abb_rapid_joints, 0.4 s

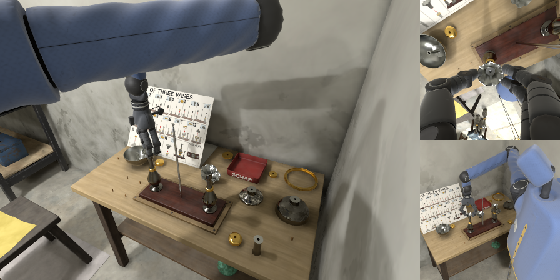R joints 70 99 -87 124 -75 -6 -62, 397 -645 956, -2 1 -100, -100 6 2, 47, tips 0 -35 176, 15 34 177, -15 34 178. Torso joints 807. Base. Camera -375 -378 1493, 67 -50 -54, -61 -79 -2
MoveAbsJ [70.2,99.3,-86.6,124.2,-75.4,-5.8,-62.2], vmax, fine, tool0;
g_MoveTo 46.7;
Set_thumb [0.0,-35.4,175.9];
Set_index [15.2,33.5,177.5];
Set_middle [-15.2,34.1,177.8];
Set_torso [807.4];
Set_base [0.0,0.0,0.0];

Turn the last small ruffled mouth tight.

MoveAbsJ [71.6,99.7,-88.2,124.3,-75.0,-6.0,-17.9], vmax, fine, tool0;
g_MoveTo 31.9;
Set_thumb [0.0,-7.9,167.4];
Set_index [15.2,13.6,172.5];
Set_middle [-15.2,11.9,171.7];
Set_torso [808.9];
Set_base [0.1,0.1,0.0];
